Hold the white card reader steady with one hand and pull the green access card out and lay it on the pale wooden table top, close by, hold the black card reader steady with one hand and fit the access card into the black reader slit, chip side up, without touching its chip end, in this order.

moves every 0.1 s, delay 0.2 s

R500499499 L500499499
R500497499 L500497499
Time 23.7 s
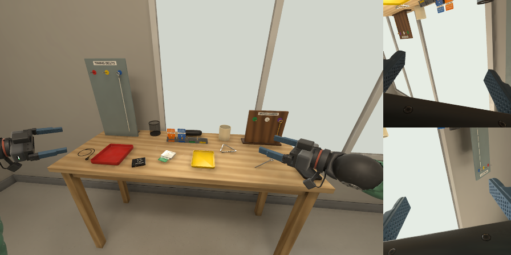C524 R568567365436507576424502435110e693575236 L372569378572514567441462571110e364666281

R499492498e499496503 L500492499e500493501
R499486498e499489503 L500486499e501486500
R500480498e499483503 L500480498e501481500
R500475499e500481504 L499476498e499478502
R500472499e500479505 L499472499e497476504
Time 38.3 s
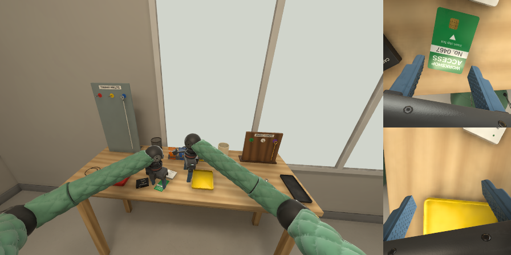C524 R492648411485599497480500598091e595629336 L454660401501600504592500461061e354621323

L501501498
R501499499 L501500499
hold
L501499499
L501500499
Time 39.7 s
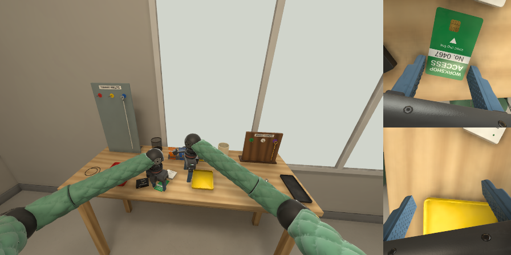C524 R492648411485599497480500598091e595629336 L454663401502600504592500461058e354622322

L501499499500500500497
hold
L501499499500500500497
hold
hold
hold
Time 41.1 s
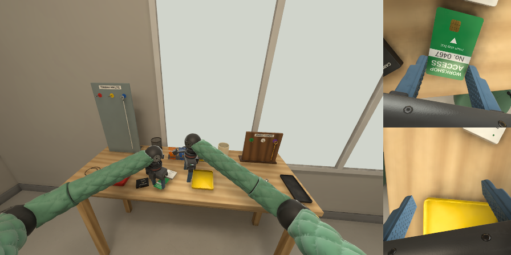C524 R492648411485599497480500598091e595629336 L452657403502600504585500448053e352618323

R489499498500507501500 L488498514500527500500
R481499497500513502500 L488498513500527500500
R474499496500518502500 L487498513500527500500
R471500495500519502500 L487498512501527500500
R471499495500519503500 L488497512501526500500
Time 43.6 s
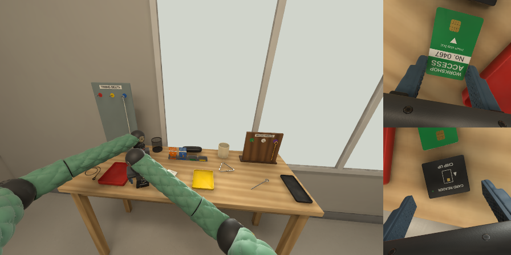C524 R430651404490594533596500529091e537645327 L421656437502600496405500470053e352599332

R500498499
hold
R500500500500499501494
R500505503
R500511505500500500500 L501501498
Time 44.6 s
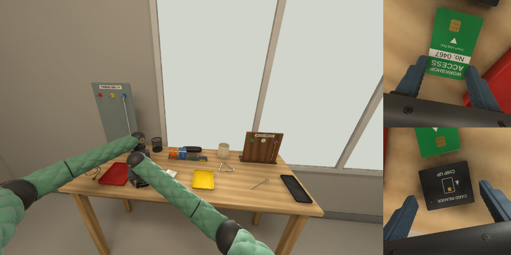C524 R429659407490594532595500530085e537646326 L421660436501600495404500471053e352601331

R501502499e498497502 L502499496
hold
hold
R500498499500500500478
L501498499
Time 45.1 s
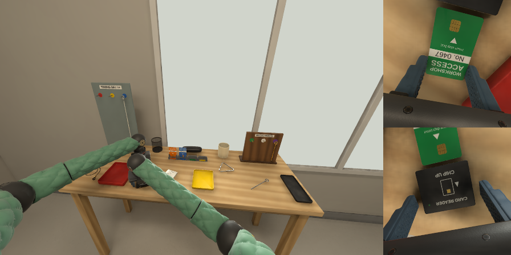C524 R429661407490594533595500530085e538646326 L421661435501600496404500471053e352601331

hold
hold
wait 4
R501499498
hold
R501499499
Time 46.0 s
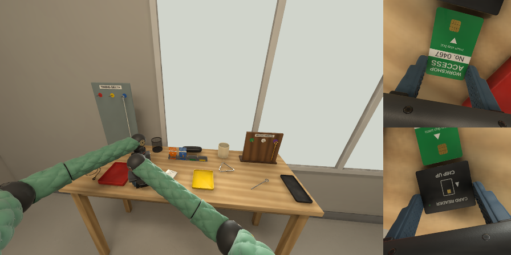C524 R429661407490594533595500530069e537646326 L421661435501600496404500471053e352601331

R501500499
hold
R501501499
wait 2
L501498498500500499500
L501498496
L502498494
L502498494
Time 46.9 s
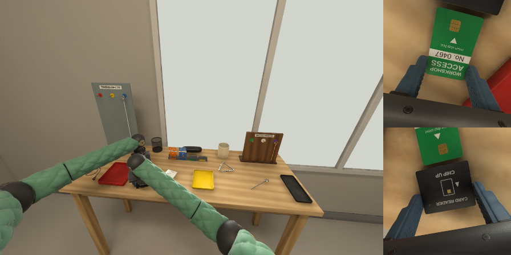C524 R429661407490594533595500530069e537646326 L421661434502600495404501471053e351601330

L502498494
L503498493
L503499493499500500500
L503499494498500500500
L502499496
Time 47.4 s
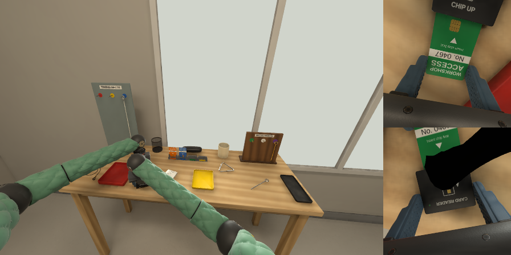C524 R429661407490594533595500530069e537647326 L422661431502600495404500470053e350602329

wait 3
L501498499500500500508
hold
L501499499
hold
L500498499497500499500
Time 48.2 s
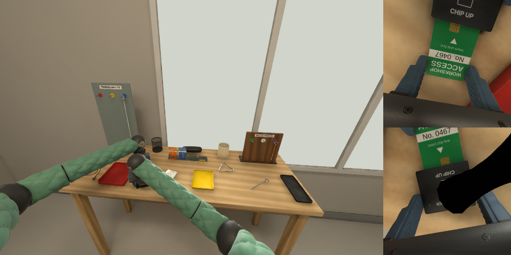C524 R429661407490594533595500530069e537647326 L423662430502600494404500471061e350602329

L500497500491500497500
L501498501487500496500
L501499501484500495500
L501498500487500496500
L500497499
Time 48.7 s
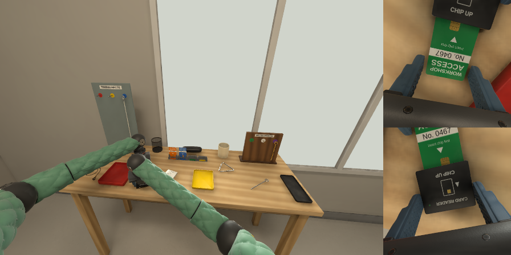C524 R429661407490594533595500530069e537647326 L422662431507598479404500470061e356603334

L500497498499500500500
hold
L501498499500500500485
hold
hold
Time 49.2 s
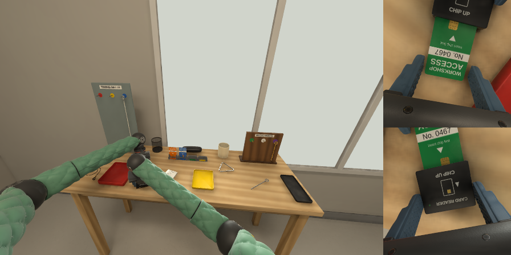C524 R429661407490594533595500530069e537646326 L422661431510595470404500470061e357603335

L501498499
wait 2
L502498498
L502498495
L503497491500500500500
L504497488
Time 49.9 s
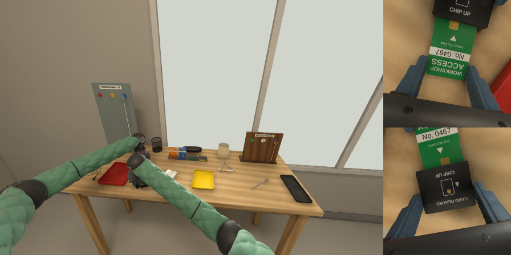C524 R429661407490594533595500530069e537647326 L422661431509595470404500471053e357603335

L504497487
L505498485
L505498485
L505498486e499500499
L504498490
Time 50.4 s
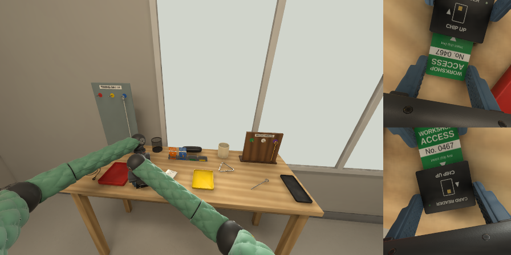C524 R429661407490594532595500530069e537647326 L424661425509595471404500471053e353604331

L503498493
L502499495
hold
hold
L501498497499500500511
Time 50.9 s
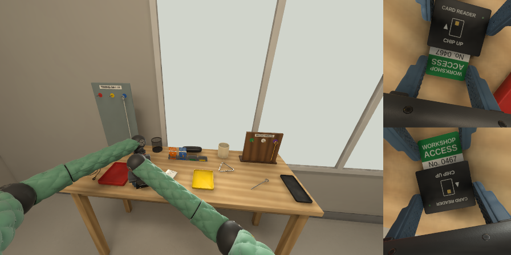C524 R429661407490594532595500530069e537647326 L425661422509595471404500471053e352603330

R500501502501500501512
L501498498
hold
hold
R501497499500500500510 L501497499500500500511
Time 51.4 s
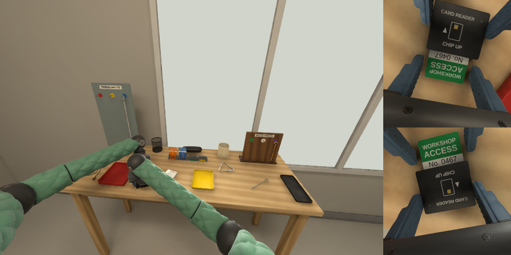C524 R429661408490594533595500530081e537647326 L425661421509595470404500471064e352603331

R501492498 L501493499
R501487497 L500488499
R502480495 L499479501
R503472492 L499472505
R504466487 L498467511
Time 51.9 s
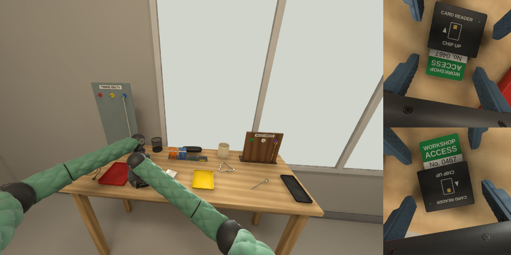C524 R429655406490594532595500530091e537646327 L425655422510595470404500471075e352601331

R505466485e500491507 L497466514
R505472487e505486512 L497472511
R504481491e508483514 L498481507
R502490495e504488510 L499490503
hold
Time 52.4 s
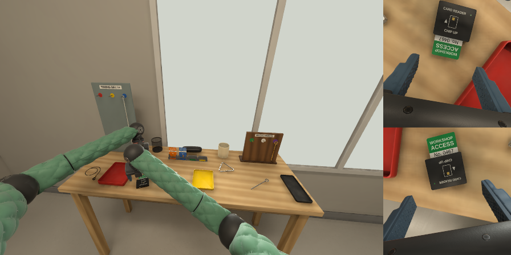C524 R431642401490594533595500530091e541640332 L423642428509595470404500471075e354596335

L501498499
hold
hold
hold
hold
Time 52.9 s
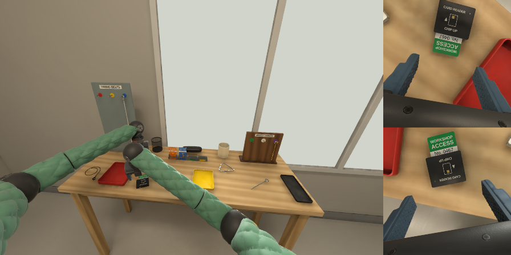C524 R431641400490594532595500530091e541639332 L423641428509595470404500471075e354595335

hold
hold
hold
hold
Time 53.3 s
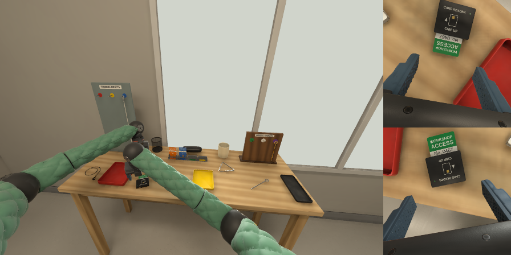C524 R431641400490594532595500530091e541639332 L423641428509595470404500471075e354595335

hold
hold
hold
hold
hold
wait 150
done
